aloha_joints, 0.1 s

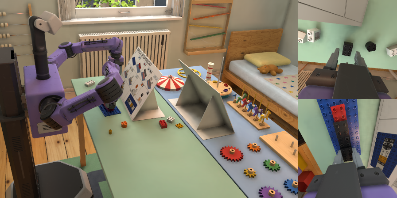R joints 128 29 71 116 -32 -92 11, 380 -44 47, 0 0 -100, 100 7 0, 31. L joints 99 61 95 95 -39 -128 -14, 518 327 49, 0 0 -100, -100 7 0, 50. Torso joints 481. Base. Camera 6 -1394 889, 35 79 -50, 93 -37 6
[1.720, 1.073, 1.663, 1.659, -0.678, -2.236, -0.244, 0.54, 2.239, 0.500, 1.232, 2.019, -0.550, -1.614, 0.195, 0.33, 0.481, 0.000, 0.000, 0.000]

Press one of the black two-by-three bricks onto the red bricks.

[1.719, 1.072, 1.663, 1.657, -0.678, -2.236, -0.245, 0.54, 2.222, 0.497, 1.222, 2.027, -0.580, -1.592, 0.193, 0.00, 0.481, 0.000, 0.000, 0.000]
